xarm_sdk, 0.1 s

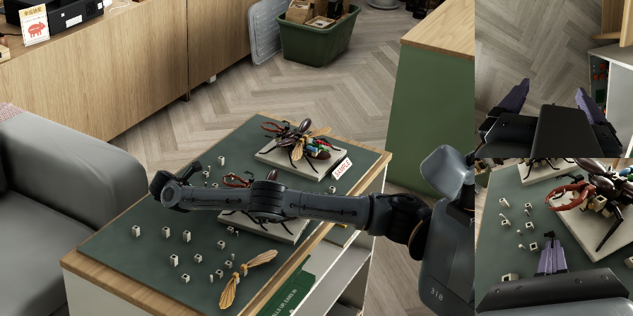R 266 -817 889, -78 -15 -61, -20 98 1, 3. L 462 -37 707, 0 0 -100, 0 -100 0, 94. Base. Camera 1135 634 2110, -47 -70 -54, -84 55 2
right.set_servo_cartesian([266.0, -817.2, 889.0, 178.8, -52.6, -167.7])
right.set_gripper_position(25)
left.set_servo_cartesian([461.8, -36.8, 706.6, -180.0, 0.0, 0.0])
left.set_gripper_position(850)
base.move(0.0, 0.0, 0.0)

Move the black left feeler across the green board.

right.set_servo_cartesian([265.9, -817.2, 895.0, 178.8, -52.7, -167.7])
right.set_gripper_position(0)
base.move(-0.1, 0.1, 0.0)
